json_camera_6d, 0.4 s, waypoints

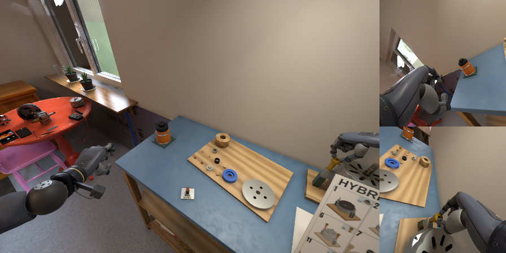R 551 113 557, 0 79 61, -43 -56 71, 2, tips 15 34 123, 16 59 125, 7 44 69, -10 41 61, -21 40 56. L -292 126 564, 6 31 95, -9 95 -31, 16, tips 17 -25 106, 17 -68 108, 6 -44 74, -10 -40 66, -22 -39 60. Base. Camera 619, 0 -80 -60
{"right": {"position": [0.551, 0.113, 0.557], "rotation": [-0.905, 0.258, -0.338, -0.425, -0.556, 0.714], "gripper": 0.002, "thumb": [0.015, 0.034, 0.123], "index": [0.016, 0.059, 0.125], "middle": [0.007, 0.044, 0.069], "ring": [-0.010, 0.041, 0.061], "little": [-0.021, 0.040, 0.056]}, "left": {"position": [-0.292, 0.126, 0.564], "rotation": [0.994, 0.068, -0.090, -0.092, 0.947, -0.307], "gripper": 0.016, "thumb": [0.017, -0.025, 0.106], "index": [0.017, -0.068, 0.108], "middle": [0.006, -0.044, 0.074], "ring": [-0.010, -0.040, 0.066], "little": [-0.022, -0.039, 0.060]}, "base": [0.000, 0.000, 0.000]}

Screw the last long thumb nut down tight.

{"right": {"position": [0.552, 0.128, 0.567], "rotation": [-0.985, 0.102, -0.139, -0.172, -0.587, 0.791], "gripper": 0.000, "thumb": [0.017, 0.046, 0.120], "index": [0.018, 0.047, 0.120], "middle": [0.007, 0.044, 0.067], "ring": [-0.010, 0.042, 0.060], "little": [-0.021, 0.040, 0.054]}, "left": {"position": [-0.291, 0.126, 0.566], "rotation": [0.994, 0.068, -0.089, -0.093, 0.947, -0.309], "gripper": 0.016, "thumb": [0.017, -0.025, 0.107], "index": [0.017, -0.068, 0.108], "middle": [0.006, -0.044, 0.073], "ring": [-0.010, -0.040, 0.066], "little": [-0.021, -0.039, 0.060]}, "base": [0.000, 0.000, 0.000]}
